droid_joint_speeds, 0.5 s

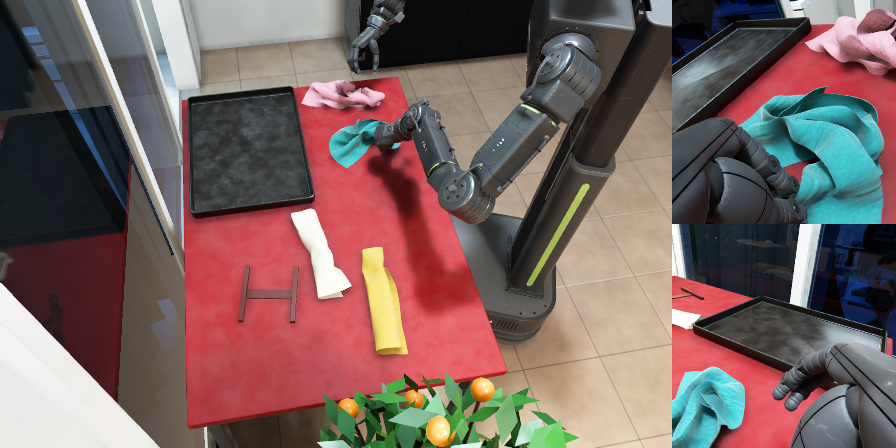R joints 101 37 -146 89 36 23 96, 531 -124 142, -24 52 -82, 85 53 9, 40, tips 12 13 104, 20 65 105, 6 65 105, -8 34 55, -18 33 50. L joints 33 41 -72 115 14 -62 81, 427 64 44, -6 -28 -96, -100 2 6, 0, tips 12 -31 106, 20 -39 104, 7 -40 106, -9 -36 47, -18 -35 43. Torso joints 760. Base. Camera 330 1171 1161, 13 -58 -81, -97 -23 1

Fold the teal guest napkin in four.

[0.00, 0.00, 0.00, 0.00, 0.00, 0.00, 0.00, 0.51, 0.000, 0.000, 0.000, 0.000, 0.000, 0.000, 0.000, 0.000, 0.000, 0.000, 0.000, 0.000, 0.000, 0.000, 0.000, 0.11, 0.32, 0.17, 0.32, 0.25, 0.17, -0.13, 1.00, 0.000, 0.000, 0.000, 0.000, 0.000, 0.000, 0.000, 0.000, 0.000, 0.000, 0.000, 0.000, 0.000, 0.000, 0.000, 0.000, 0.000, 0.000, 0.000]
